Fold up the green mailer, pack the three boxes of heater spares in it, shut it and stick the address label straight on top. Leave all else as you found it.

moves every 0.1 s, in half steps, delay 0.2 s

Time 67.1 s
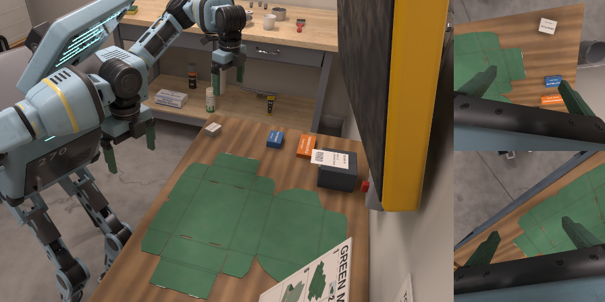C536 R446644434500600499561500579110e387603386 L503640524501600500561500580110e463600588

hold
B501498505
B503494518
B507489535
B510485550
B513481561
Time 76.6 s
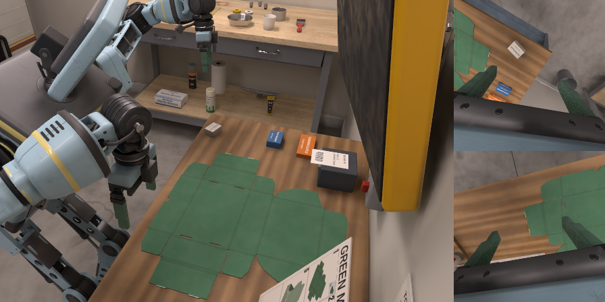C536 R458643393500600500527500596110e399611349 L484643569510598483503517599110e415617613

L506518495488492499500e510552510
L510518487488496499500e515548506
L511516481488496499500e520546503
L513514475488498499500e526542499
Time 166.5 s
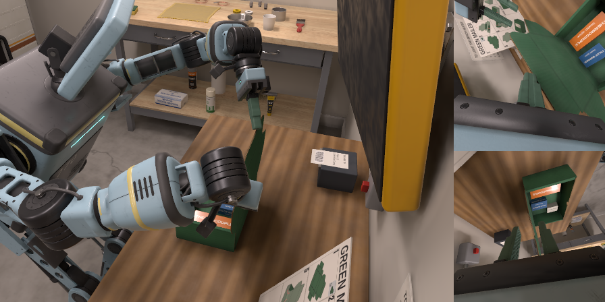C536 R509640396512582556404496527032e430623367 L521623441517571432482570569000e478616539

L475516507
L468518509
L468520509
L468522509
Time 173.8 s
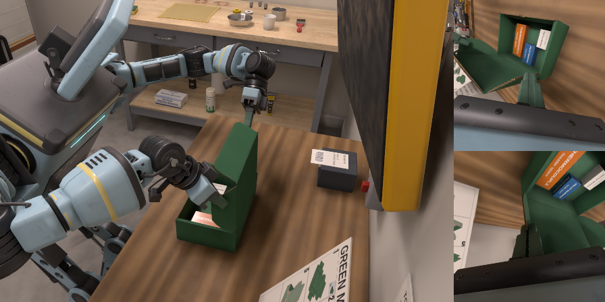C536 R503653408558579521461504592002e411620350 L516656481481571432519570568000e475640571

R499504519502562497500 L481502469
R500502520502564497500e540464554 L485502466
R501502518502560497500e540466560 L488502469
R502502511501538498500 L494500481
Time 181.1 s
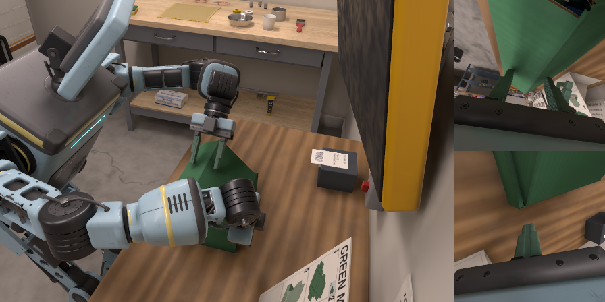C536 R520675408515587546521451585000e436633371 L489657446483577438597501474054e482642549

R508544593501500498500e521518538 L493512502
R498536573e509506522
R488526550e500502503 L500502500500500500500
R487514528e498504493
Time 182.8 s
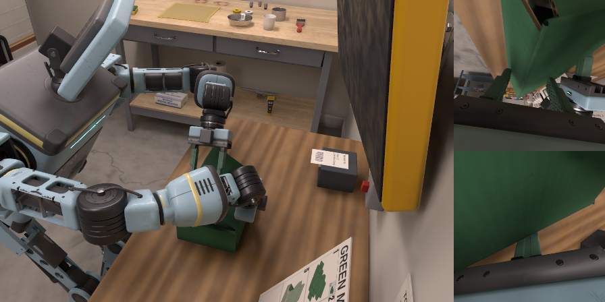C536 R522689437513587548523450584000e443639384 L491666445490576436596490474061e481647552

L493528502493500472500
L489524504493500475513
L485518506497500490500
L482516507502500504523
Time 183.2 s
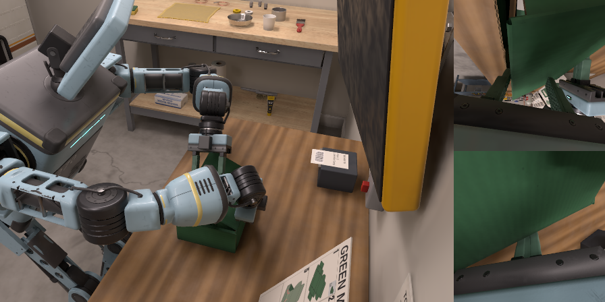C536 R522689437513587548523450584000e443639384 L491671445499575434594479474061e481649555

L481514506504500508500
L479514505503500510500
L482520504
L488528503502500504500
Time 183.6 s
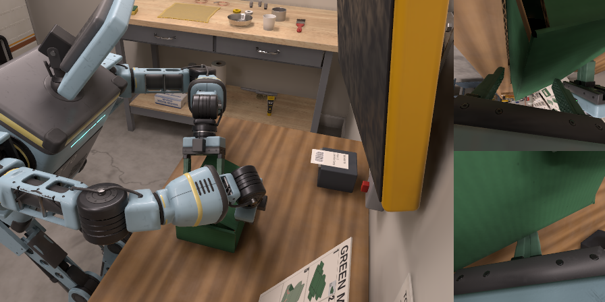C536 R522689438513587548523450584000e443639384 L488674446501574433594476475085e480651557

L493532502
L494528501e499506502
L497524500
L497518500
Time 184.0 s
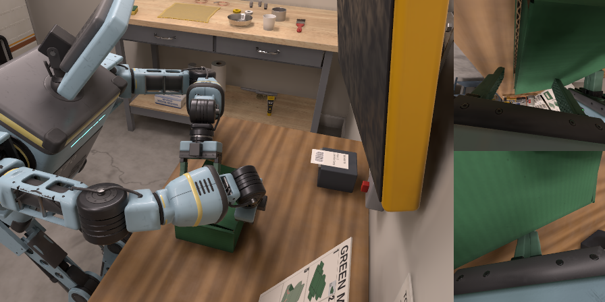C536 R522689437513587548523450584000e443639384 L486679447499575434594479475085e480654558

L497512500
hold
hold
L504472518
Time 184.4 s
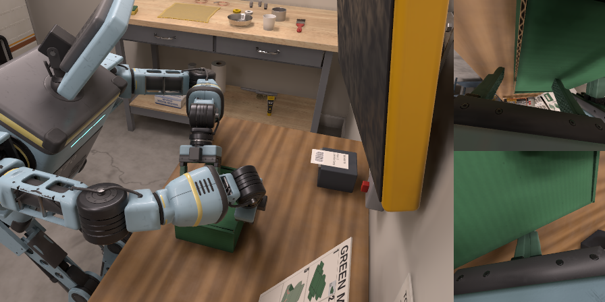C536 R522689437513587548523450584000e443639384 L485682447499574433594478475085e479654559

L517440535502500501460
L552432541498498486460
R501496496 L585454540499496472460
R509478472494500501500 L606470539496494465460e490482530
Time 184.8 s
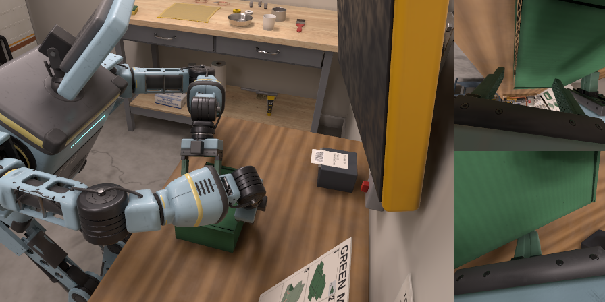C536 R522689437513587548523450584000e443639384 L487676451499575434594478475080e479652561

R512456444488500503500 L613480536497492463473e490488530
R497438430484500505500 L613484536497492463500e493496520
R479428427484500505530 L613484536497492463500e494506515
R460422430482500504500 L614482534496492462500e493506517
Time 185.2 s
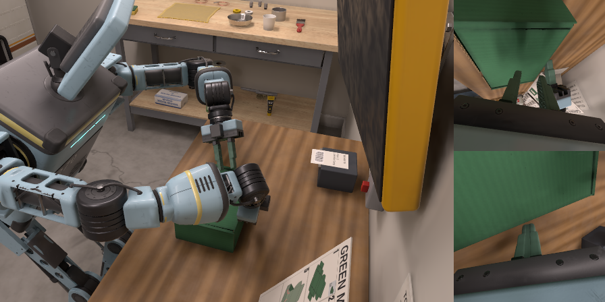C536 R524684431512589545523454586000e443636384 L508668459520571433587456479024e477648568

R443428443482500504500 L612484533495492464500e496506509
R433444466484500505500 L611484535495494464500e497506508
R430458488486500505500 L613484536496494462500
R441474499489500504500 L613486536497492463500
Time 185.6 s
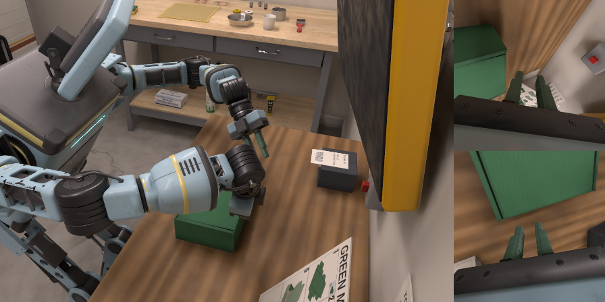C536 R516669417510594533525466591028e437625377 L532664467542561433573434485024e476649571

R458482499493500502500 L609488538496492462500
R480492500 L595508553495492456500
R494498501 L572530571495490454500
L537554585495490456500
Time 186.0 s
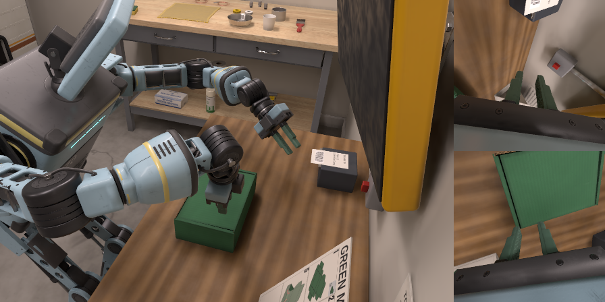C536 R503662416507596525526474593030e430618369 L556661475560545434553416490024e476651570

L504566585496494462500
L489562572495496469500
L490548554495496476500
L496526529
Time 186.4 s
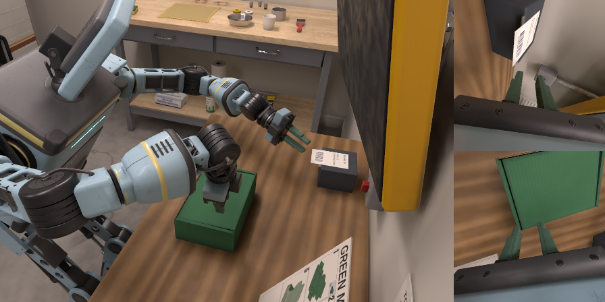C536 R502662416507597525526474593030e430618369 L565671492575522437524403495024e469663580

L499510512
L502498501
hold
hold
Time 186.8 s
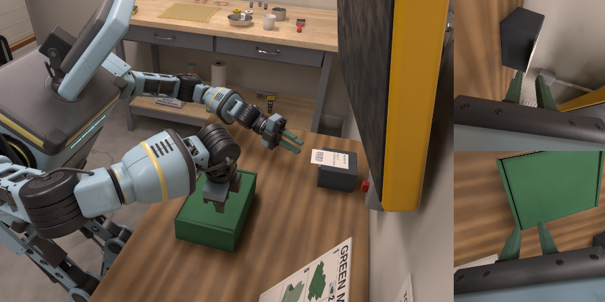C536 R502661416507596525526474593030e430618369 L564678500577513438514401497024e463672584

L500500500501500498500
hold
R499498502
hold
hold
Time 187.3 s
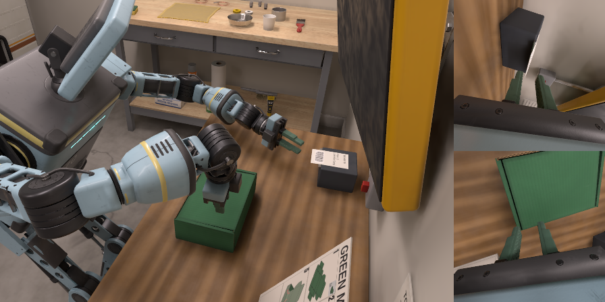C536 R502662416507597525526474593030e430618369 L564678500578513438513401496024e463672584

hold
L524504478
L545508459
L545506459
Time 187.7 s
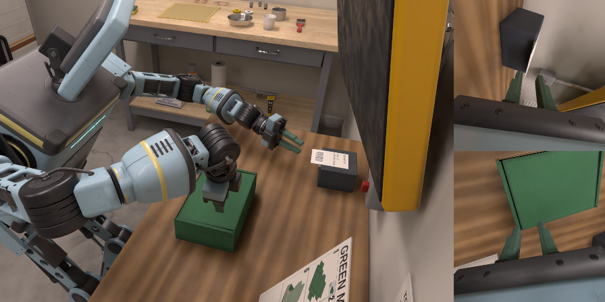C536 R502661416507597525526474593030e430618369 L564678500578513438513401496024e463673584

L531502475
L514498491
hold
L500502500
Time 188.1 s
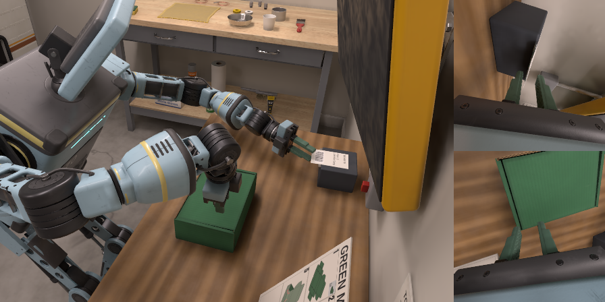C536 R502661416507597525526474593030e430618369 L573679492578513438513401497024e470671574

L500502500500500500476
hold
hold
hold
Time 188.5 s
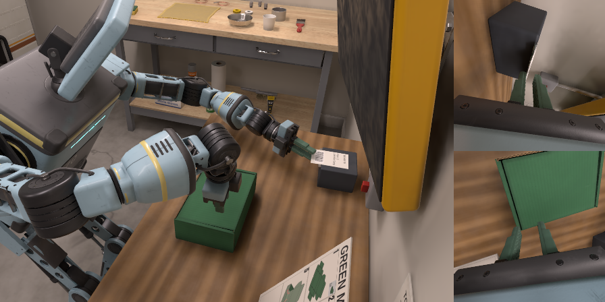C536 R502661416507597525526474593030e430618369 L573679492578513438513401497007e470671574

hold
hold
L497482500
L490460500
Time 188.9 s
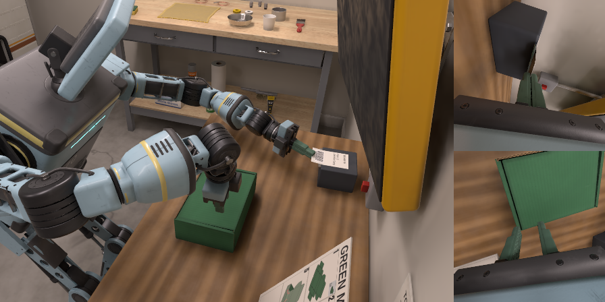C536 R502661416507597525526474593030e430618369 L573679492578513438514401497000e470671574

L471436499500502503500
L451424496501502506500
L420444490503502510500
L395470484505502514500
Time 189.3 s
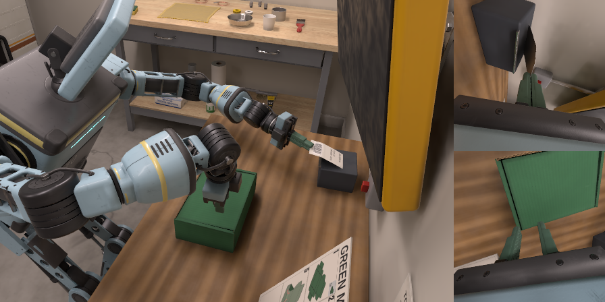C536 R502661416507596525526474593030e430618369 L569669492577514438515401497000e470667577

L383484483504500515500
L378484480504500515500
L378486480504502515500
L380486481504502515500
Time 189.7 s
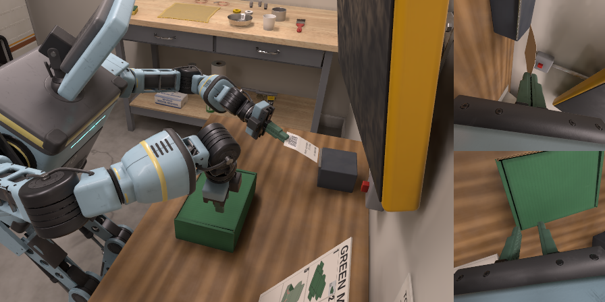C536 R502661416507596525526474593030e430618369 L546662489575523438524403494000e465665585

L380488481504502518500e494482511
L382488478504502518500e503480502
L386486466504502515500
L395488450502502511500
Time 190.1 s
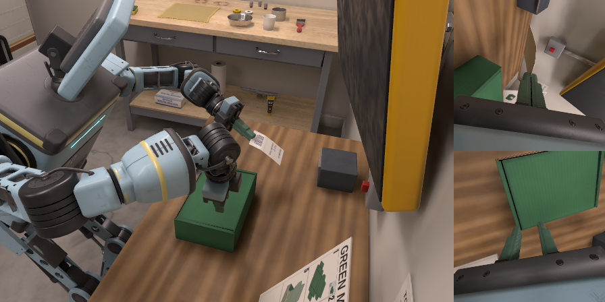C536 R502661416507596525526474593030e430618369 L520659484571533438536407491000e462663590

L417498424500504497500
L435512402496504482500
L443526396492502474500
L441532402490500470500e521572388
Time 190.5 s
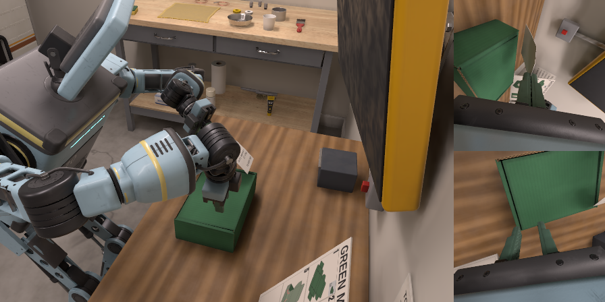C536 R502661416507597525526474593030e430618369 L500658471569535437537408489000e468663581

L446530418490500470500e506564405
L461520439492500477500e498548429
L478512466495500486500
hold
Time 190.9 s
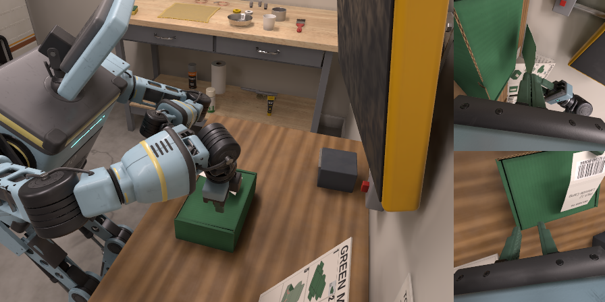C536 R502661416507597525526474593030e430618369 L488665452574516435517402495000e473677558

hold
hold
hold
hold
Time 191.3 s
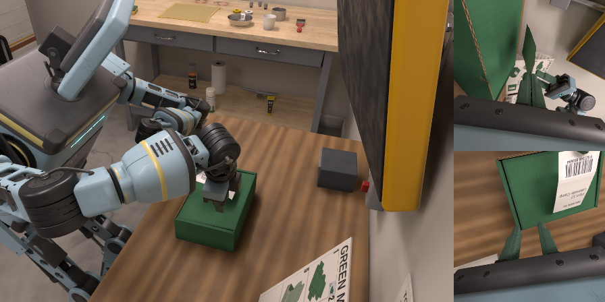C536 R502661416507597525525474593030e430618369 L487666449575513435513401496000e473681553

R511512543485500504500 L501528498
R523526587472500507500e555484600 L500554500
R532538615466500509500e566490639 L502554504
R529544609467502508500e558506643 L500536503
R518560576479500505500e541524600 L498518499
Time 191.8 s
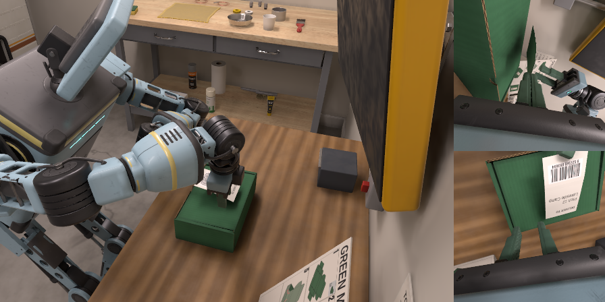C536 R504664425504599516526484595030e435616379 L487672449575513435514401496000e471684554

R508570536 L498506499
R503560510
R500538503
R500518500500500500500
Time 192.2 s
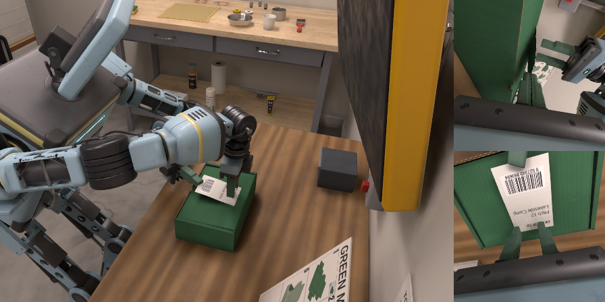C536 R509676441500600500527500596030e444620400 L487676449575513435513401496000e469687556

hold
hold
hold
hold
L500498500500500500510
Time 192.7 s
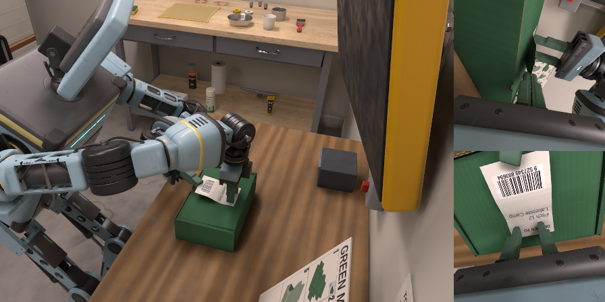C536 R509680442501600500527500596030e445622399 L487676449575513435514401496000e469687556

L500496500500500500512
L502496501
L502496501
L495498506
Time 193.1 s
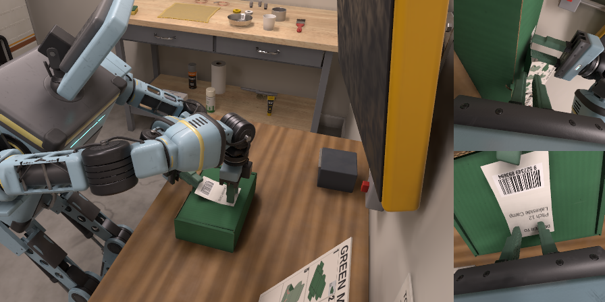C536 R509680442501600500527500596030e445622399 L487676449575513435514401496012e469687556

L486498512
L481498516
L486496519
L510490537
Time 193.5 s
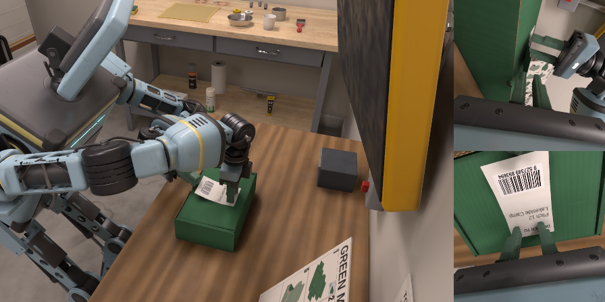C536 R509680442501600500527500596030e445622399 L484675451575513435514401496012e469687557

R499512502 L536480559e494458578
R493498502 L551474575e487442602
R482484504 L558472583e476438609
R463482510 L551474575e470442597
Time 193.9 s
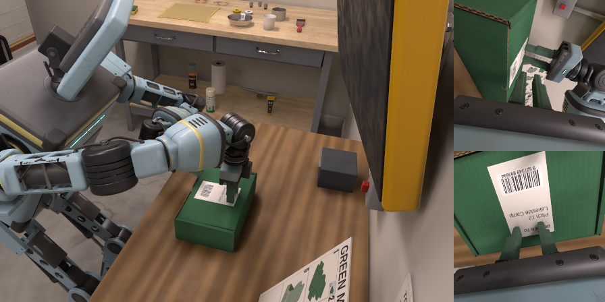C536 R509680442501600500527500596030e445622399 L488672461575513435513401496012e468683566

R448490514 L542476564
R458510509 L534482548
R480526503 L525492533
R494524501 L514496515
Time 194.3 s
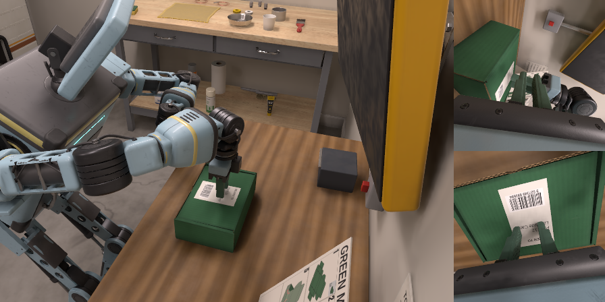C536 R501678444500600500527500596030e443619395 L498666476575513435513401496012e462671586

R499512502
R500514500 L500500500
hold
hold
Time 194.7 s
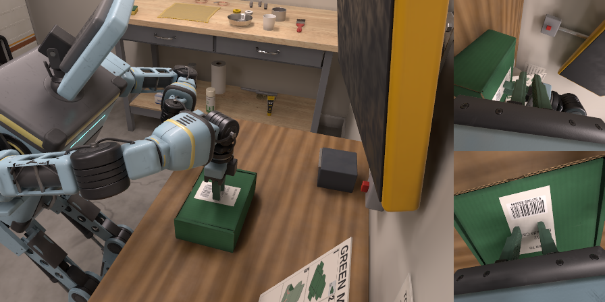C536 R499680444501600500527499596030e442619393 L500665479575513435513401496012e459668591

R499510502
R493496502e498490503
R481482506499500502500e493478500
R463478510e487474488
R450492513e486480482
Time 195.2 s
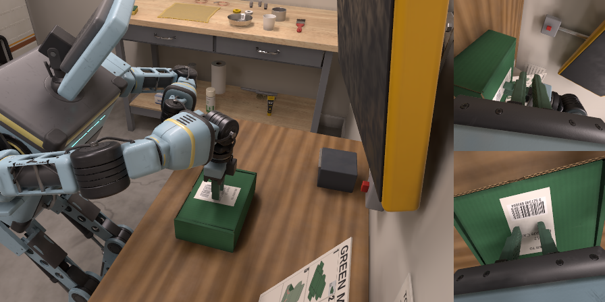C536 R499680445500600500527500596030e442618393 L500666479575513435514401496012e459668591

R462514511
R481528506
R494524501
R498514499
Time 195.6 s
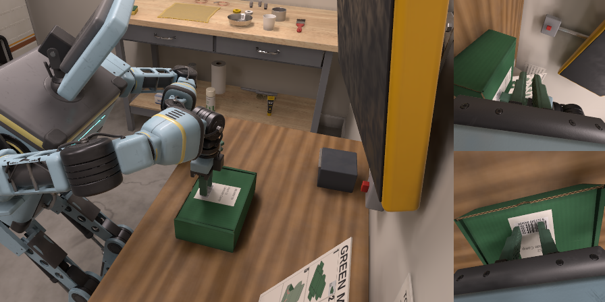C536 R490680447500600500527500596030e440615390 L500665479575513435513401496012e459668591

hold
hold
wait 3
R497476490503500502540
R494440478507500500500
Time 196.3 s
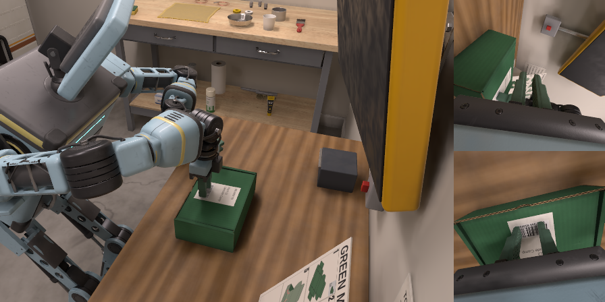C536 R490681447501600500527499596030e440615389 L500665479575513435513401496012e459668591

R485422449512500497500e460468440
R473434423515500496500e444476414
R467450403515500496500e434488401
R466464398514500498500
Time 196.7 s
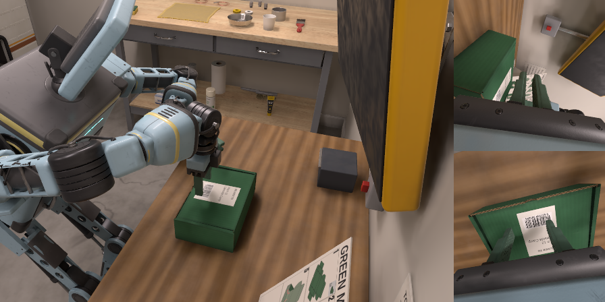C536 R488671442502600505527494596064e435612382 L500665479575513435514401496012e459668591

R466466395512500497500
R465468397512500497500
R467472406511500498500e428514432
R473476418511500498500e438512449
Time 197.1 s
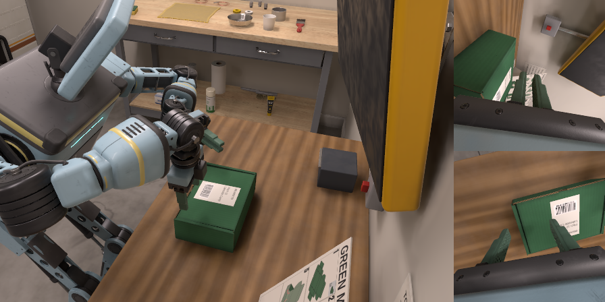C536 R481661420505599516527483595070e420612361 L500666479575513435514401496012e459668591

R479482437
R485488456504500501500
R493492480503500500500
hold
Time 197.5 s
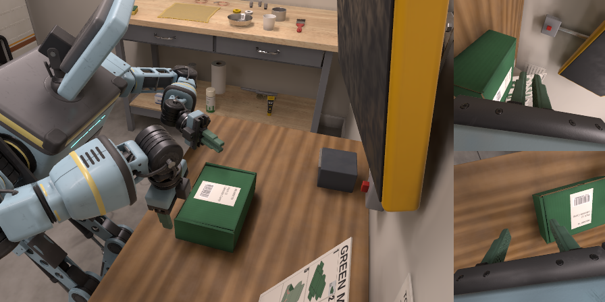C536 R475656402507597524527475593070e406615349 L500666479575513435514401496012e459668591

hold
hold
L511484538500500500540
L522470578500500500540
